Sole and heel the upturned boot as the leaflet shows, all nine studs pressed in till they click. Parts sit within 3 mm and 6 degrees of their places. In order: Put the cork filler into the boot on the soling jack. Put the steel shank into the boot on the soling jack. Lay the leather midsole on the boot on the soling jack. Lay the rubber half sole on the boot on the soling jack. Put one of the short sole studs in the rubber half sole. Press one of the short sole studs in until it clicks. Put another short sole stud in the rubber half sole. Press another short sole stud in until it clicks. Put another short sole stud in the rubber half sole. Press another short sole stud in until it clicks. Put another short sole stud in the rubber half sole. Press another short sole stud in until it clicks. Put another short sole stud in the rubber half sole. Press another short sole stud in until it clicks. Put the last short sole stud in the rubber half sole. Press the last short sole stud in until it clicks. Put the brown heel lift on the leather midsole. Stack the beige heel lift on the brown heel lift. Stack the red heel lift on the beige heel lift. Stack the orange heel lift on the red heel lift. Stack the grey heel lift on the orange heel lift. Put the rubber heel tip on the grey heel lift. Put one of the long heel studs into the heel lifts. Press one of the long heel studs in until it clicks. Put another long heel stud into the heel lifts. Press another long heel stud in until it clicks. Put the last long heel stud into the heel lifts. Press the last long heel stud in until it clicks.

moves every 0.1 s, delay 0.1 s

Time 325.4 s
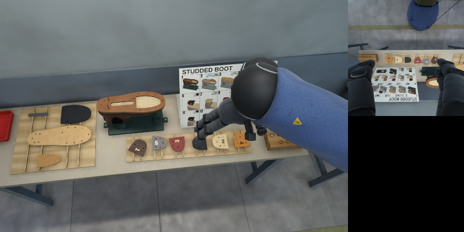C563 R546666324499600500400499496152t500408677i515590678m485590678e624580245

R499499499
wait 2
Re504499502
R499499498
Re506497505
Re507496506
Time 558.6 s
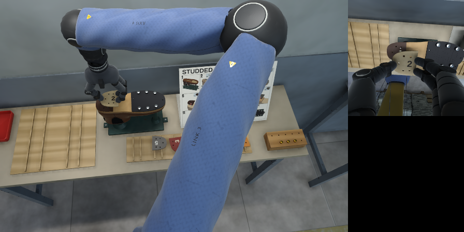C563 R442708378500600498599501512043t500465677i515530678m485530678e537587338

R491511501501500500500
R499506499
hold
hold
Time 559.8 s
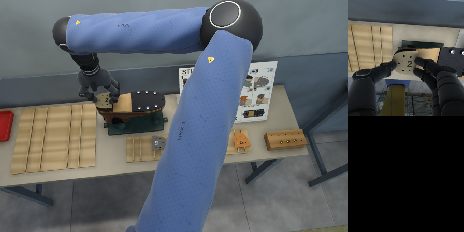C563 R436716380500600499599500512043t500465677i515530678m485530678e530590342

R499499499
hold
hold
R499503499
R499507499
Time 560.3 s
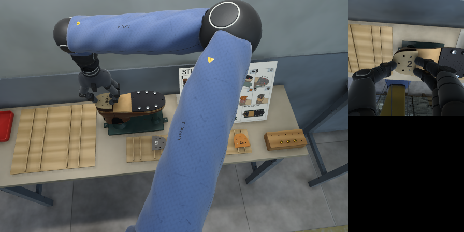C563 R436717380500600500599500512043t500465677i515530678m485530678e530591342

R499509498
R499508498
R499505498
hold
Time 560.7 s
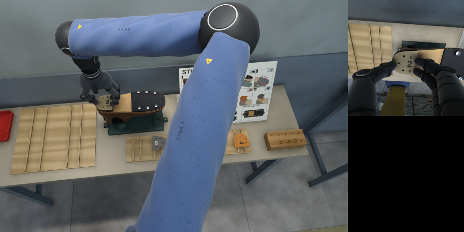C563 R436720380500600500599500512043t500465677i515531678m485530678e530593343

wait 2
Rt500508498i500495499m500495499
R499498499t500504499i500499499m500499499
Rt500499500i500504500m500504500
Rt500497500i500506500m500506500
Rt500496500i500506500m500506500
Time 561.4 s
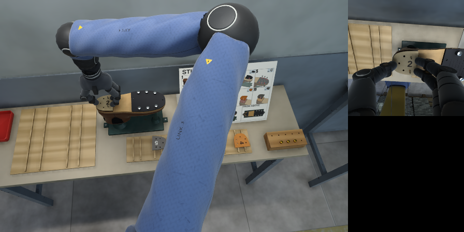C563 R436721380500600500599500512044t500466676i515532678m485532678e530593343

Rt500497500i500503500m500503500
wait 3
R499498499
R499495499
R499490499
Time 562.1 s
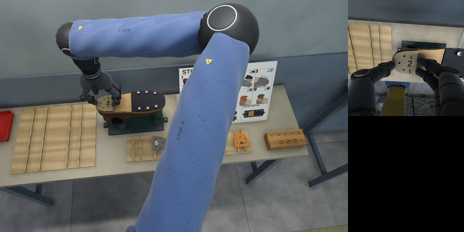C563 R436721380500600500599500512052t500462677i515536678m485536678e530593343

R499486498
R499485498
R499488499
hold
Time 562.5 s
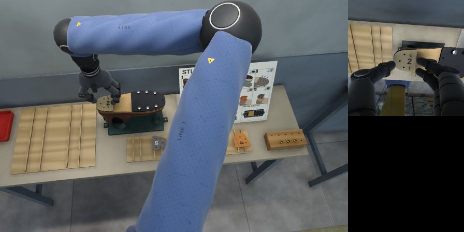C563 R436716380500600500599500512052t500462677i515536678m485536678e531591342

R499498499
hold
hold
R502498496500502500500
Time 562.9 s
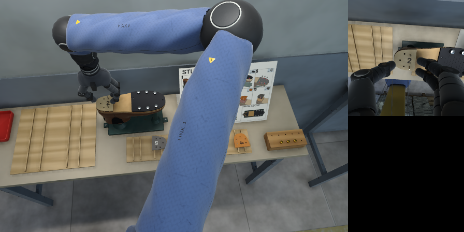C563 R436715380500600500599500512052t500462677i515536678m485536678e531590342

R507497492500504500500
R514496486500507500500
R521495480500511500500
R528494473500515500500
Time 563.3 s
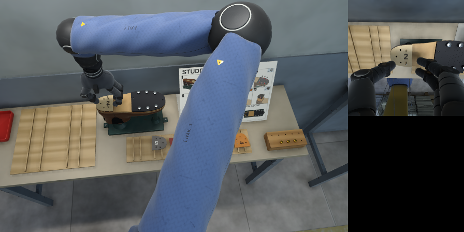C563 R440714376500600500600500504052t500462677i515536678m485536678e535590340

R532494469500517500500e537500482
R533494469500518500500
R533495470500518499500
R533498472499518499500
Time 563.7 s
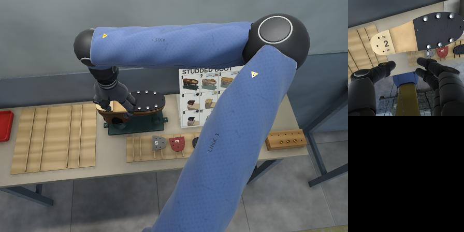C563 R454712364500600501598501479052t500462677i515536678m485536678e550590333

R532501475499518500500
R532504478499518500500
R531507480499518500500e531510480
R530511484499518499500
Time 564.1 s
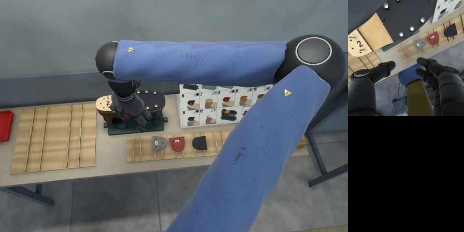C563 R469714355499600500589501454052t500462677i515536678m485536678e565594324

R530514486500518499500
R529517490500518500500
R530521492500518500500
R529525495500518499500e523518484
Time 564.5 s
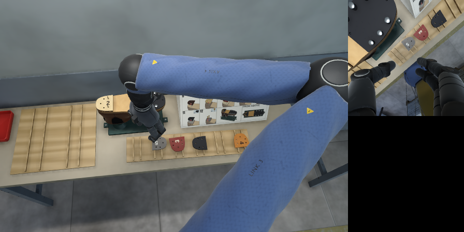C563 R482721350499600500574501432052t500462677i515536678m485536678e577599316

R528527499500518499500
R526530502500518500500
R527534504500518500500
R527535506500518499500
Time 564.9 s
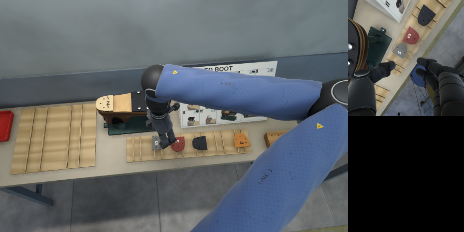C563 R494734350499600500553500415052t500462677i515536678m485536678e586608311

R527536506501518499500e513521490
R526537506501517500500e513520489
R525537505501517500500e513523489
R521536504501514500500e512530490
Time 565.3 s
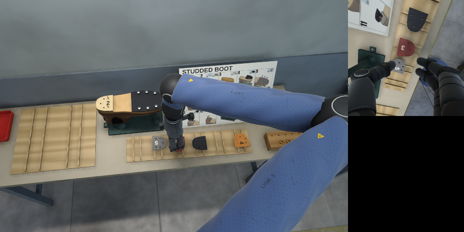C563 R506750354500600499529500404052t500462677i515536678m485536678e591617307

R515531503501510500500e509531492
R508523501501506500500
R502514500
R499505499
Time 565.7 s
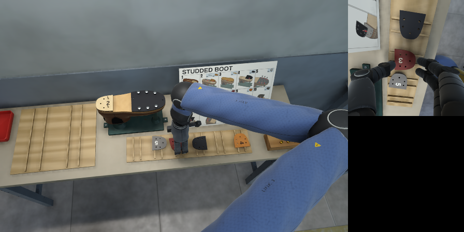C563 R511762355500600500516500401052t500462677i515536678m485536678e594627304

hold
hold
hold
R499504499
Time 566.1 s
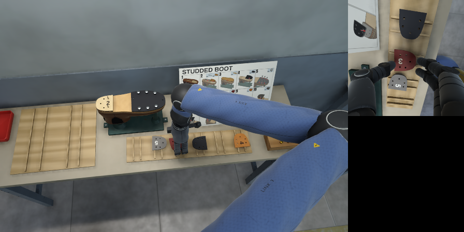C563 R511763355500600500517500401052t500462677i515536678m485536678e594628304

R499510499500500499500
R499512499
R499510499
R499506498
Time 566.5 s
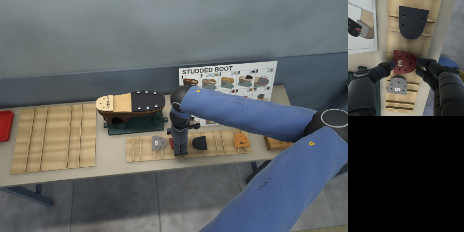C563 R511768355500600500517500401052t500462677i515536678m485536678e593630306

hold
hold
hold
hold
Rt500504500i500496500m500496500
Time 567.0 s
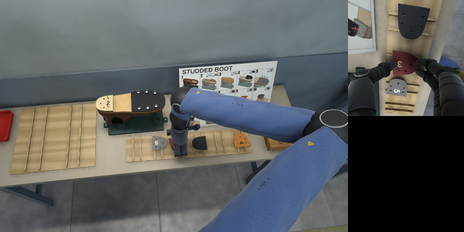C563 R511769355500600500517500401052t500462676i515536678m485536678e593631306

Rt500505500i500495500m500495500
Rm500495500
Rt500505500i500495500m500495500
Rt500505500i500495500m500495500
Rt500505500m500495500
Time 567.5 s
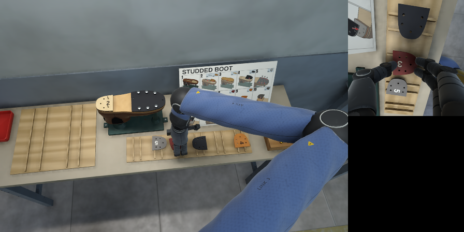C563 R511769355500600500517500401043t500466676i515532678m485532678e593631306

Rt500501500i500499500m500499500
Rt500504499i500497499m500497499
Rt500507498i500495499m500494499
Rt500508497i500494498m500493498
R500499499
R500496499
R499492499
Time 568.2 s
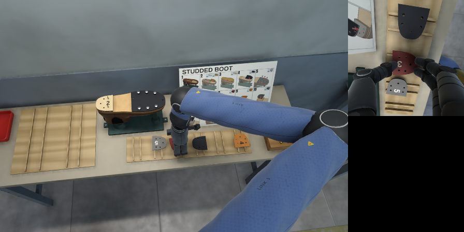C563 R511769355500600500517500401042t500467676i515531678m485531678e593631306

R498486499
R499482499
R499484500
R499488500e502493498
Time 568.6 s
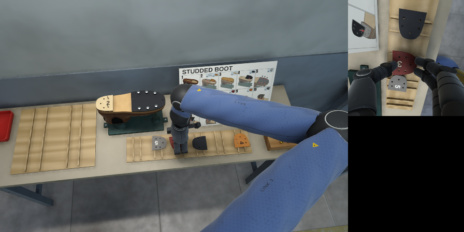C563 R511763355500600501517500401042t500467676i515531678m485531678e594629305

hold
hold
hold
R499498499
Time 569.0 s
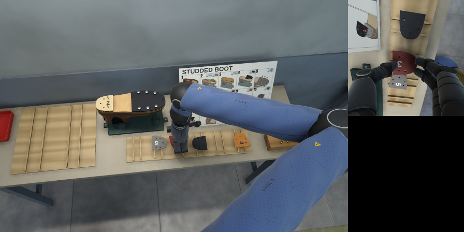C563 R511762355500600500517500401042t500467676i515531678m485531678e594627305

R499497499500501500500e502505497
R496495499500502500500
R492492498500504500500
R484483498500508500500
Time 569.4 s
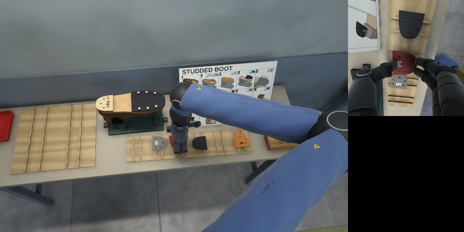C563 R510761355500600500515500401042t500467676i515531678m485531678e594628304

R478479497500512500500
R473473497500515500500
R469470497500517500500
R467468496499518500500e485486516
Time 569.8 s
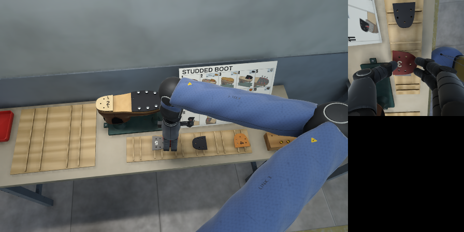C563 R499750354500600501493501400042t500467676i515531678m485531678e589624309

R466467496499519500500e483484517
R467468496500519500500e481484517
R467468497500518500500e482484516
R467468497500518500500e479473516
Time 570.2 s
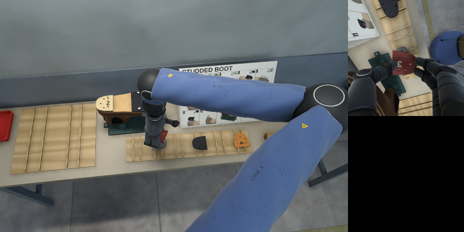C563 R487738353500600501469501405042t500467676i515531678m485531678e583618315

R466468497499519500500e475470517
R467469499499519500500e475471515
R467470501500518500500e473467514
R467472503500518500500e473470513
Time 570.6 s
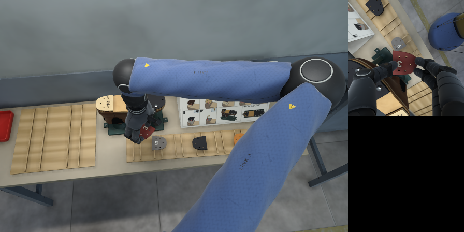C563 R472724352501600501441501419042t500467676i515531678m485531678e569602324

R468474505500519500500e475480513
R469477509500519500500e477488513
R469478511500518500500e473480512
R468480515500518500500e468474511
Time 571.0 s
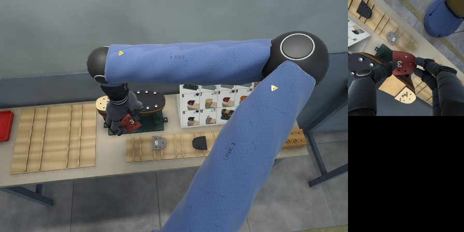C563 R459715356501600501421501438042t500467676i515531678m485531678e557593330

R468482519500518501500e470480510
R469487524500519501500
R471490528500519500500
R472493531500518500500
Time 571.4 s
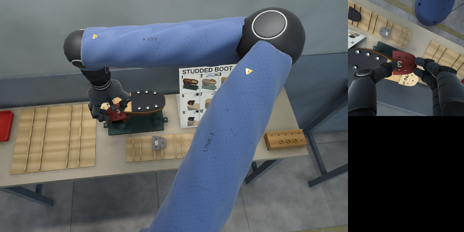C563 R448709364501600500409501459042t500467676i515531678m485531678e547587333

R472495532501518500500e471503515
R474501528501516500500e473505514
R478506522501513500500
R487510513501508500500
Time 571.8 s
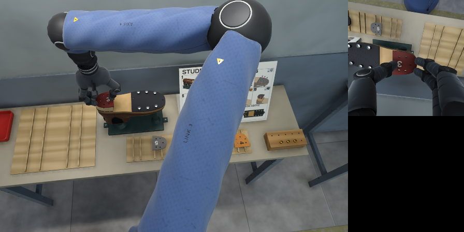C563 R436709377501600500401501483042t500467676i515531678m485531678e533588340

R495510505
R499507499
hold
hold
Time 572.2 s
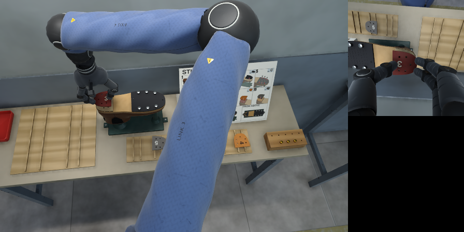C563 R434713380501600500401501488042t500467676i515531678m485531678e529591342

hold
R499501500500500501500
R499504500
R499506500
